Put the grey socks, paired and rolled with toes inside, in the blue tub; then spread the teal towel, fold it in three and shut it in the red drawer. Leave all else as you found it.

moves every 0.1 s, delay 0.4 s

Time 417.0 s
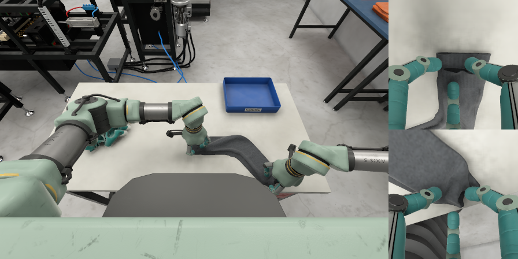C558 R573659294498600504560504420037t500473647i523513647m477513646e634572271 L499659330504600500445502583037t500526647i523487646m477487647e429591318 E500557

R501494500 L432480499500504501500
R501496501501500501500 L429481499500504501500
R501496501 L429482499500504501500
R502497501501501501500 L428482499500504501500
R502497501 L428482499500504501500
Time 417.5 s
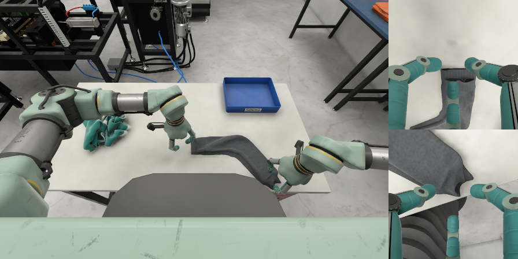C558 R574651294497600504560505420053t500465647i530517647m470517646e637567267 L482648330504600500447502585036t500526647i523487646m478487647e414583317 E500557

R502497501501501501500 L428482499500504501500
R501497501 L428482499500503501500
R501497501502500501500 L428483499500503501500
R501497501 L428483499500503502500
R501497501 L430483500500504502500
